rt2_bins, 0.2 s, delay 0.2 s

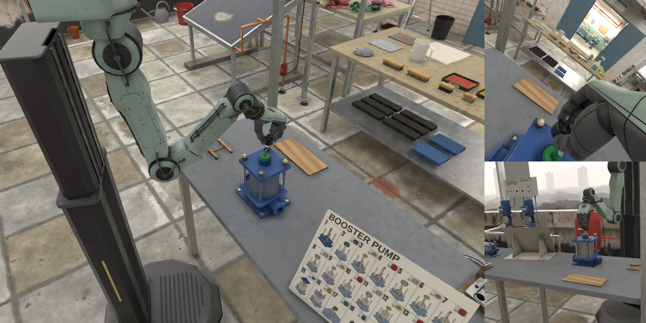R 514 75 282, 5 3 -100, 92 39 5, 24, tips 19 34 148, 31 78 150, 7 77 149, -14 52 67. Base. Camera 222 -912 1049, 15 74 -65, 98 -19 0

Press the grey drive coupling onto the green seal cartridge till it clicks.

0 125 124 127 128 128 128 235 128 128 128 128 128 128 128 129 129 128 128 128 128 128 128
